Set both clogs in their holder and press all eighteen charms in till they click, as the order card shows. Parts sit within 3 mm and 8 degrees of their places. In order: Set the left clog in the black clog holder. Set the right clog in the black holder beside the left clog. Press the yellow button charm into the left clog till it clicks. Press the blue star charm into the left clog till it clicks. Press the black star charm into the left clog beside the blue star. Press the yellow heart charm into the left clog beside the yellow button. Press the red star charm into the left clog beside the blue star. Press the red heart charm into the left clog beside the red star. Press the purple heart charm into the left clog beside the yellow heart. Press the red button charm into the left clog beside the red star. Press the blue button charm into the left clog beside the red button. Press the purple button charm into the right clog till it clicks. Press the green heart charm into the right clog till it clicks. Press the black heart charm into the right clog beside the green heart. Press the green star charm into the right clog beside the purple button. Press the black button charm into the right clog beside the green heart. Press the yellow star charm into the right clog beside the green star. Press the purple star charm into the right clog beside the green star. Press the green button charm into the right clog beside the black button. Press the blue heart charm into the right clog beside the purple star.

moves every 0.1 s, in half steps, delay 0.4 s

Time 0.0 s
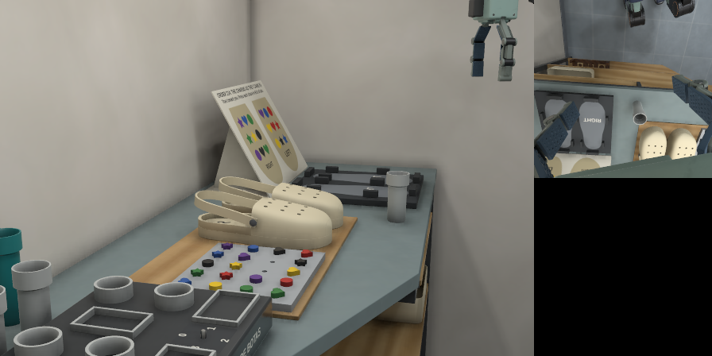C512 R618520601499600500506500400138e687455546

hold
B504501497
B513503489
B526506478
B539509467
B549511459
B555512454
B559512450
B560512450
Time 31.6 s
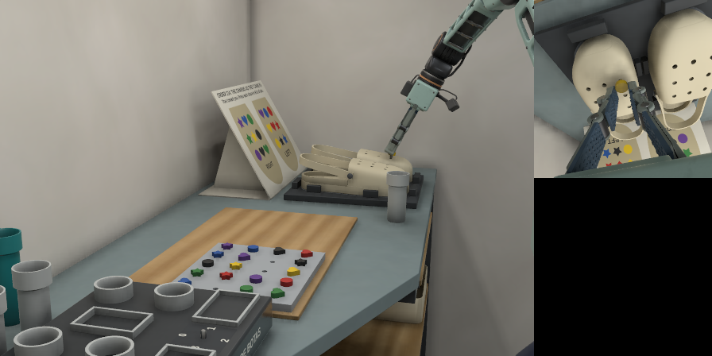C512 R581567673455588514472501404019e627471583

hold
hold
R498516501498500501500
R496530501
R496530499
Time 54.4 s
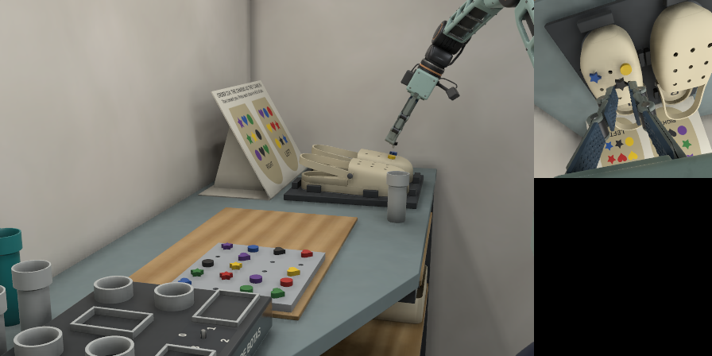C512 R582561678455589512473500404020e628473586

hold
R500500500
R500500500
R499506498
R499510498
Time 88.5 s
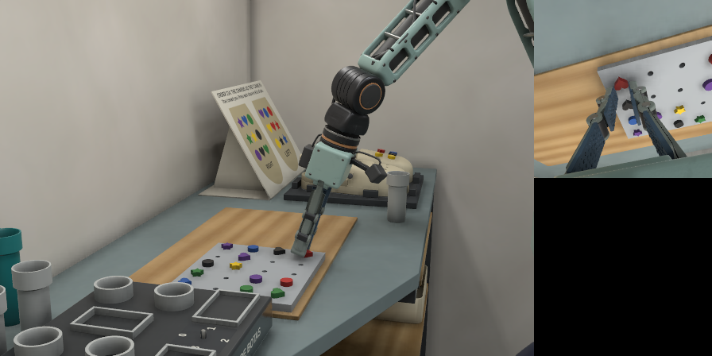C512 R515585524469595508471499404021e602463536

R529442568
R534454588
R537462597
R541470600503500501500
R541474602
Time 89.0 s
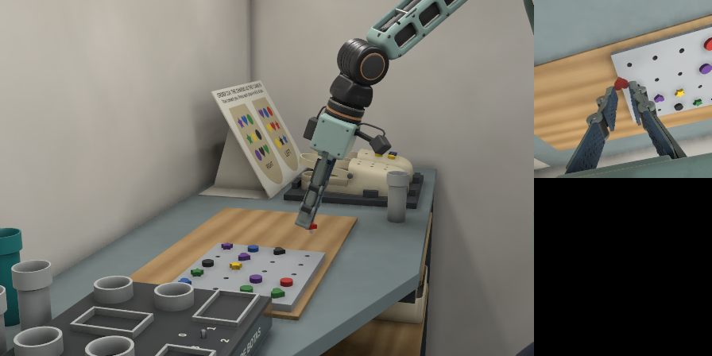C512 R517572530469595508471499404021e611459537

R541478600503502501500
R540480603501500502500
R542482604501500504500
R541486602503500503500
R540486603503500503500
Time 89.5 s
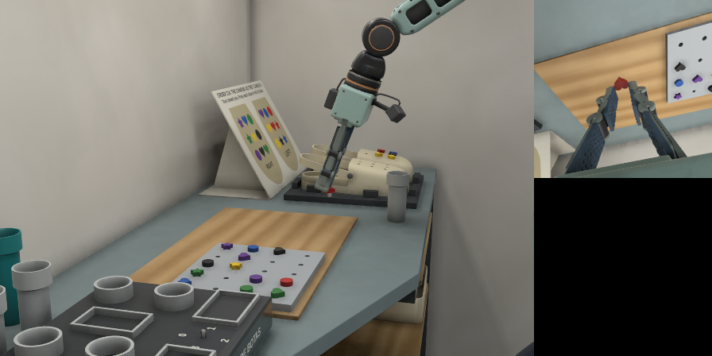C512 R528563557467594509472499404021e626455537

R540488605501500504500
R540490603501500504500
R540492605503500503500
R540492605503500503500
R540494605503500503500
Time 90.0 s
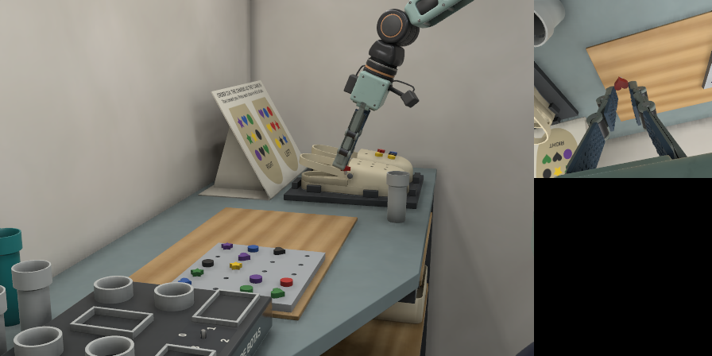C512 R539558586464593510472499404021e632455537

R540494603504500505500
R540496603
R540496605501500504500e495512555
R540498603501500504500
R540498605502500506500
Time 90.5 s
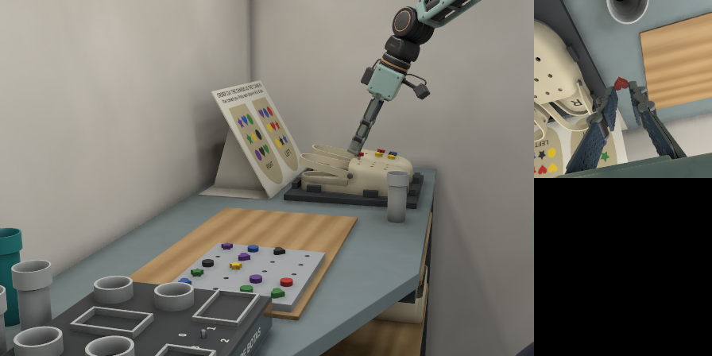C512 R550556615460591511472500404021e630456545

R538500605
R540502605503500503500
R540504605
R538508603
R535512602501502502500
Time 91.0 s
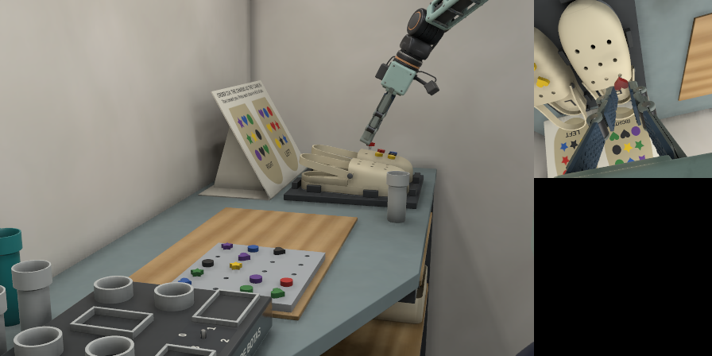C512 R561555644457589512473499404021e628460560

R532516595
R525522576
R516530556503500501500
R504528528
R499524509
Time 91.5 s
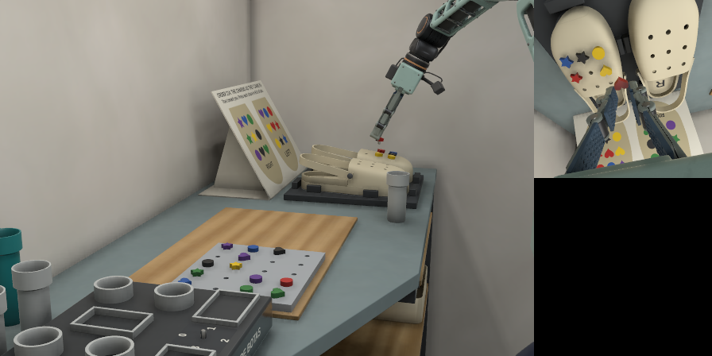C512 R572557672456589512473499404021e627470580

R497514499
hold
hold
hold
R500502500
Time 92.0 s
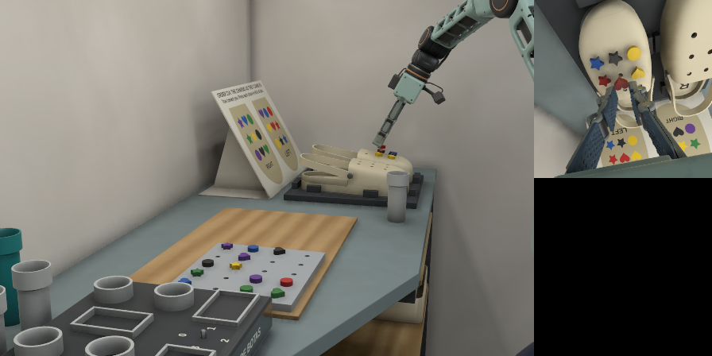C512 R574564682455588513473500404021e627478591

R500506500
R497510499
R497512499
hold
hold
hold
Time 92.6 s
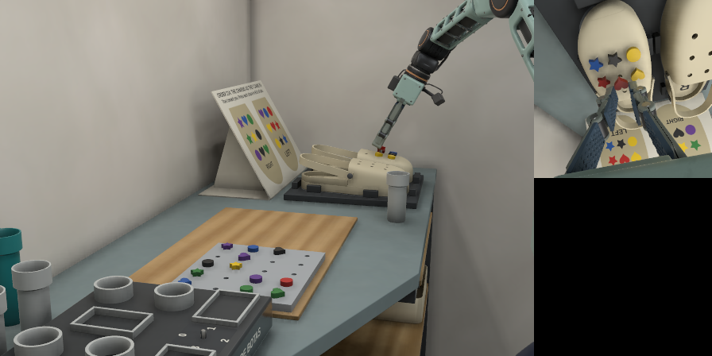C512 R574565682455588513473500404021e627478591

hold
hold
R500498500
R500498500500500500510
R500500500500500500506
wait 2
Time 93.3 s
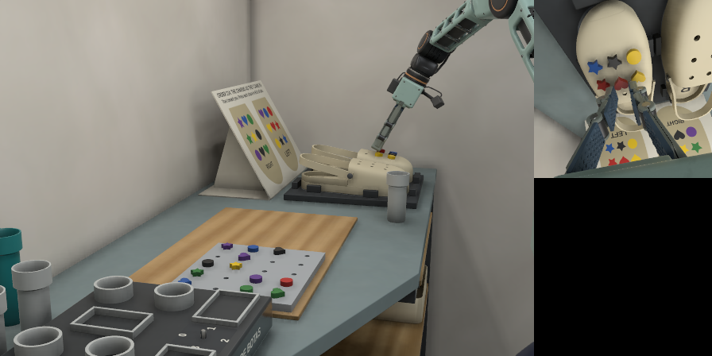C512 R574566682455588513473500404021e627478592

R502498499500500500503
R504492501
R506488500
R504492501
hold
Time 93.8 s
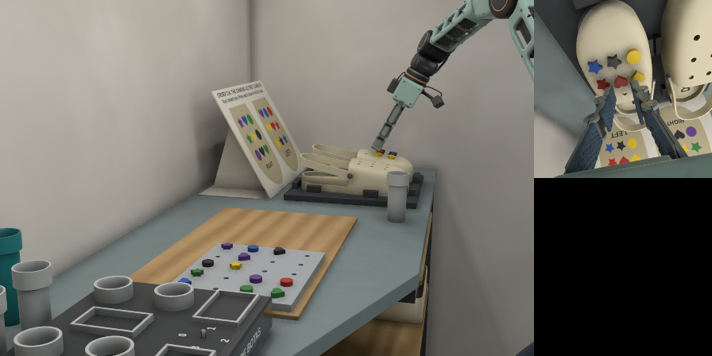C512 R574566682455588513473500404027e627478592

R500500500
R500500500500500500470
hold
hold
hold
hold
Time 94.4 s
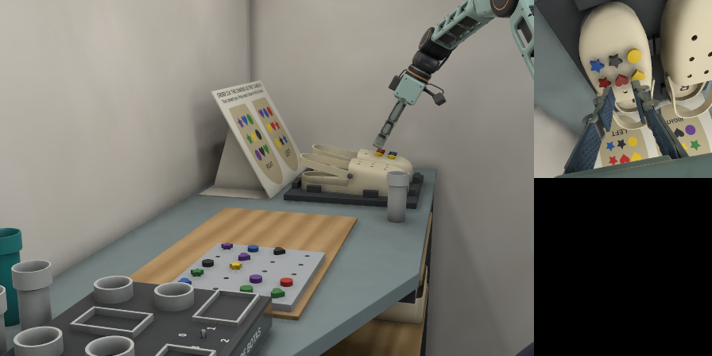C512 R575564682455588513473500404030e627477591

hold
hold
R497510499
R496522499
R496530501
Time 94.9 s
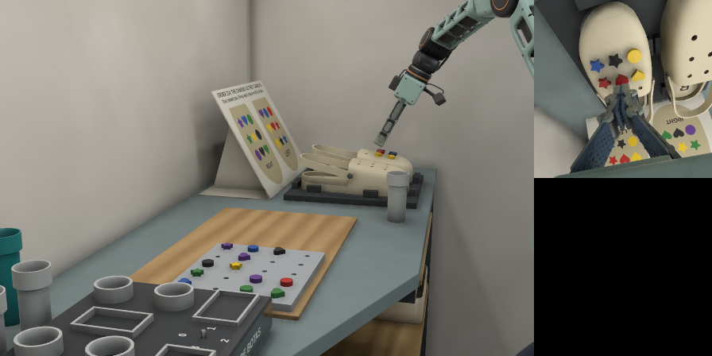C512 R575564682455588513473500404000e627477591

R498532501
R498530501
hold
hold
R500512500
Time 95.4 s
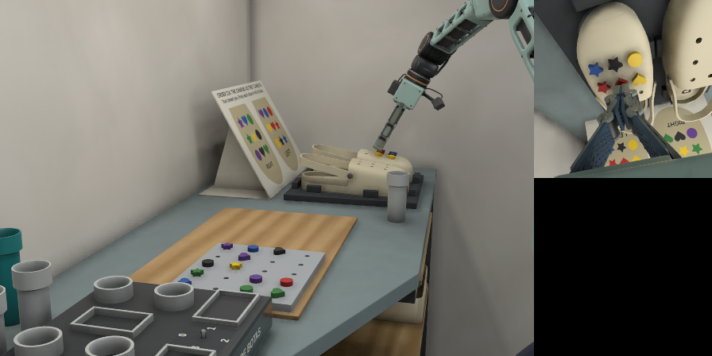C512 R574567682455588513473501404000e627478592

R502494499
R503478497
R501462491500500500530
R487462464
R470468434
R455474412
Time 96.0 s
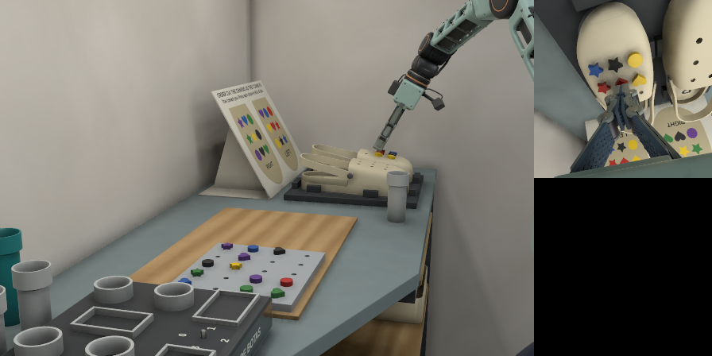C512 R574567682455588513473500404000e627478592

R451484405499500498500
R450490403
R449492401499500496500
R447494400
R447496400497500497500
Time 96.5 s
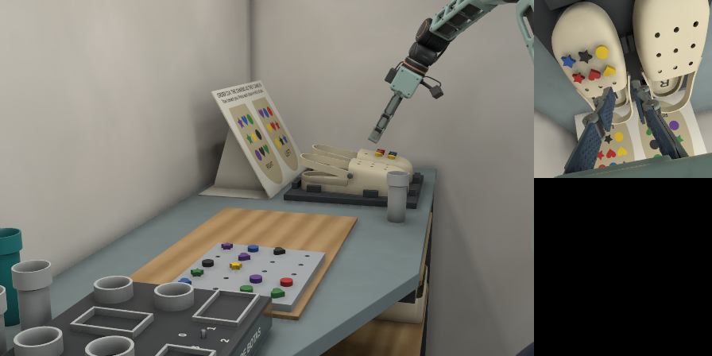C512 R569558669455588513473501404030e627469580

R447498402497500497500
R447498402
R448500404499500496500
R447502402
R445502403497500497500
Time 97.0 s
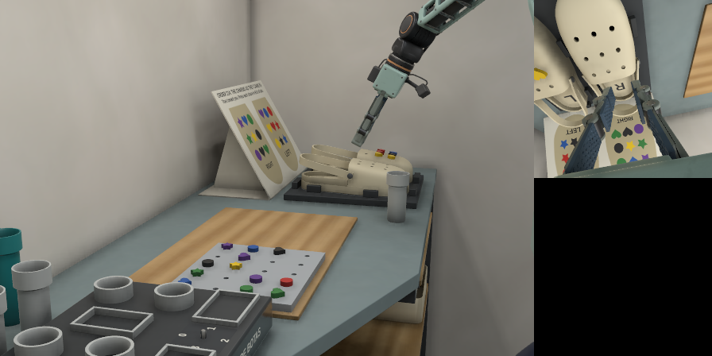C512 R554556642457589513472501404030e625461562

R447502402496500495500
R447506400
R445506401499500496500
R446506405499500496500
R446506405499500496500
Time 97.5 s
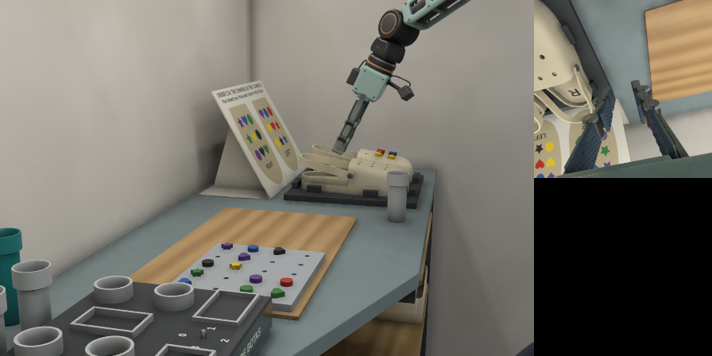C512 R540556615460591512471500404030e625457549

R446508405497500497500
R445510403497500497500
R445512403499500496500
R445512403499500496500
R448514404
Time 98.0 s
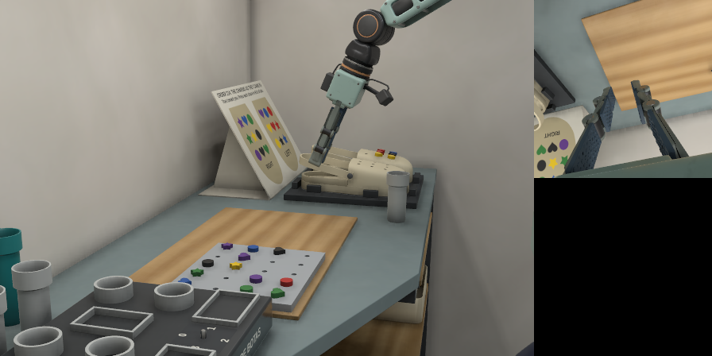C512 R525558588464592511471500404030e622457544

R448516404497500499500
R445516403497500499500
R446520405
R446524405499500498500
R446528405
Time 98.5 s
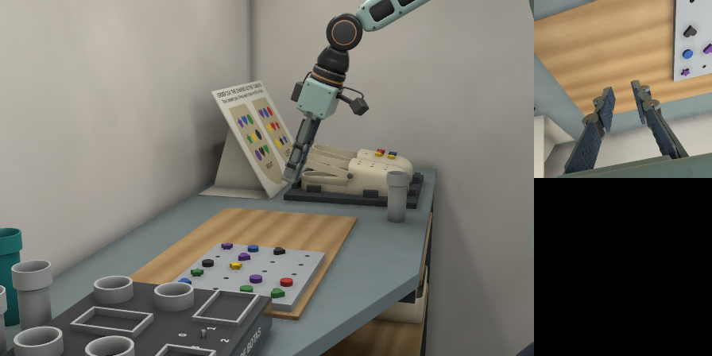C512 R510561561467594510471500404030e613459541

R451534412
R456540420498498501500
R465546438
R477548461
R489538481
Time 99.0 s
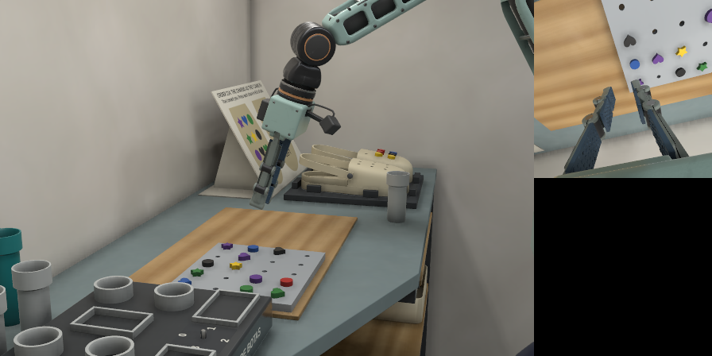C512 R496567534470595509470500404030e597465536

R496526495
R500514500
hold
hold
hold
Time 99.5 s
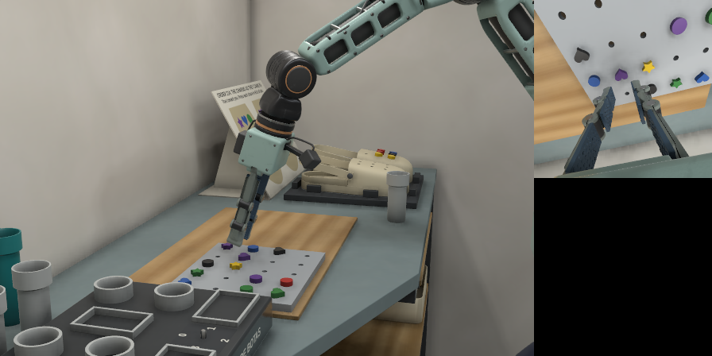C512 R488579520470595509471500404030e586473530

hold
R502516499
R502528499
R502524499
hold
R500502500
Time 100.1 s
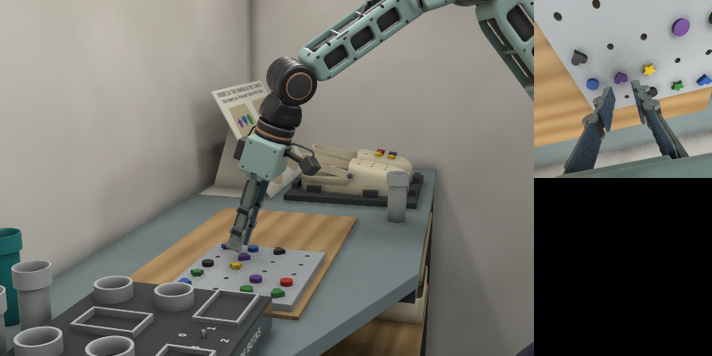C512 R488581520469595508471499404030e585473530

hold
R498500501500500500479
hold
R500500500
hold
